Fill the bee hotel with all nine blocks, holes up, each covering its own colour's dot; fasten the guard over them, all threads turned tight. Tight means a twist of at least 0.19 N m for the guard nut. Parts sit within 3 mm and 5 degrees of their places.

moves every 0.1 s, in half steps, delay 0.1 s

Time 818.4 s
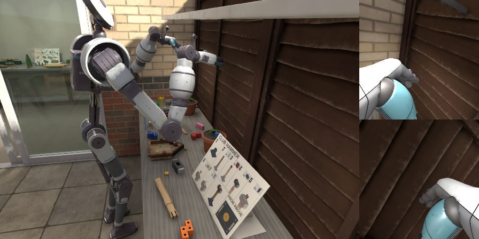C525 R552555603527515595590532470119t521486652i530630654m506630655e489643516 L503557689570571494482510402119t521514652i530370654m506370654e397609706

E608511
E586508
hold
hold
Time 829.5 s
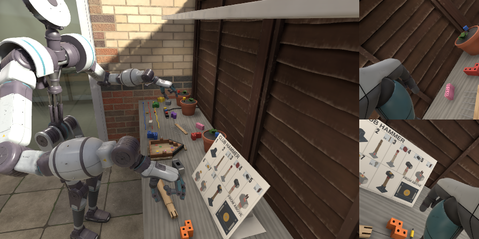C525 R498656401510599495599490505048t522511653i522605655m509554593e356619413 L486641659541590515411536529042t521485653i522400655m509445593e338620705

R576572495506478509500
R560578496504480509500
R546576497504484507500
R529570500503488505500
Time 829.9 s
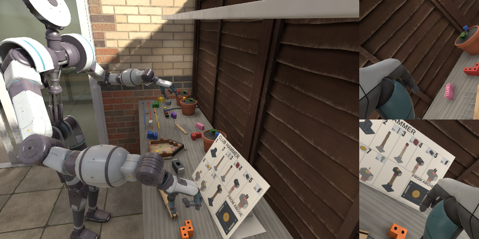C525 R511670400503600500598497519048t522511653i522605655m509554593e376615423 L486641659541590514411536529042t521485653i522400655m509445593e338620705

R515560501500494502500
R506540499
R502526498
R500514498500500500500
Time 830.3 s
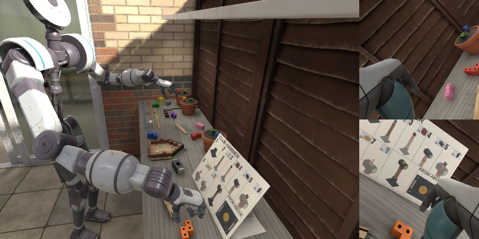C525 R513679400502600501598498522048t522511653i522605655m509554593e382615427 L486641659541590514411536529042t521485653i522400655m509445593e338620705

hold
hold
R498508500
R494516501
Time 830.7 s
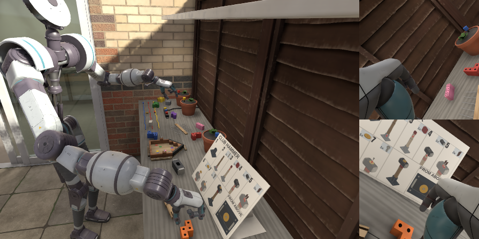C525 R513680400502600501597498522048t522511653i522605655m509554593e382615427 L486641659542590514411536529042t521485653i522400655m509445593e338620705

R492528500500502500500 L500500500
R490534500t500503500i500498500
R490540500498502500500t500504500i500495500
R492542500t500505500i500496500m500500499
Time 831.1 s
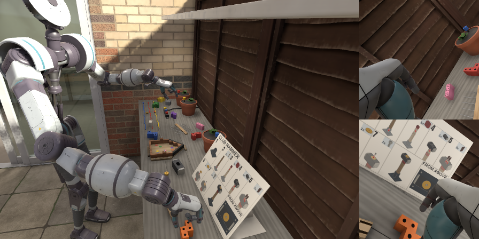C525 R511687400502600501598498521045t521513653i522603655m509554593e381618428 L486641659541590514411536529042t521485653i522400655m509445593e338620705

R496540501t500501500i500499500m499500500
R498534500t500501500i500498500m500500501
R500524500i500499500m500500501
R500514500
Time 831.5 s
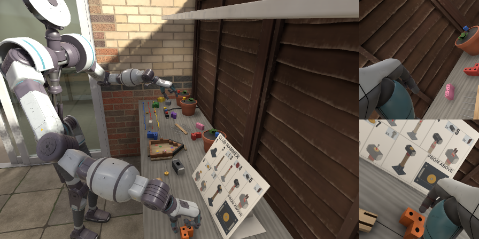C525 R510694400502600500598498521041t521515653i522600655m508554593e382619431 L486641659541590514411536529042t521485653i522400655m509445593e338620705

R500506500
hold
hold
Rt500501500i500498500
Rt500505500i500495500
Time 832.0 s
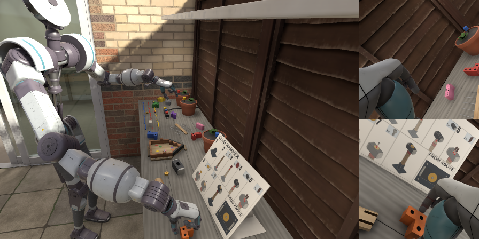C525 R510695400502600500598498521041t521516653i522599655m508554593e382619431 L486641659542590514411536529042t521485653i522400655m509445593e338620705

hold
Rt500504500i500495500
Rt500504500i500495500
Ri500495500
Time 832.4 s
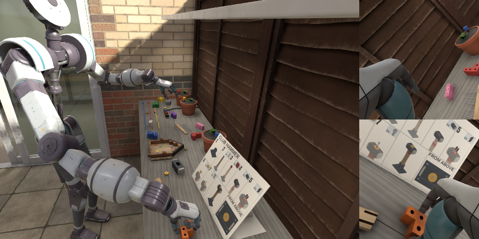C525 R510695400502600500598498521032t521521653i522593655m508554593e382619431 L486641659542590514411536529042t521485653i522400655m509445593e338620705

Rt500504500i500495500
Rt500504500i500499500
Ri500496499m500500499
Rt501508499i501491499m500500496
Rt501512498i502486498
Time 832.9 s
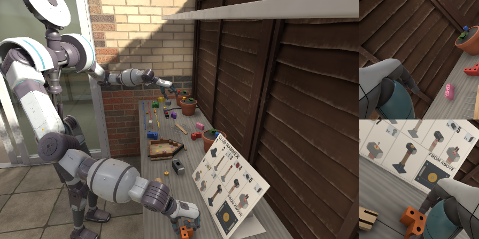C525 R510695400502600500598498521029t521523653i522591655m508554593e382619431 L486641659542590514411536529042t521485653i522400655m509445593e338620705

Rm500500496
Rt501514498i502486498m500500496
Rm500500496
Rm500500496
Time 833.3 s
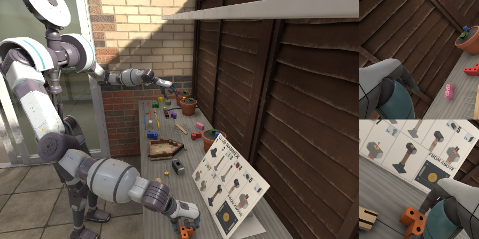C525 R510695400502600500598498521028t521524653i522590655m508555587e382619431 L486641659542590514411536529042t521485653i522400655m509445593e338620705

R500498500
R500490500m500500496
R500476500
R500454500m500500496
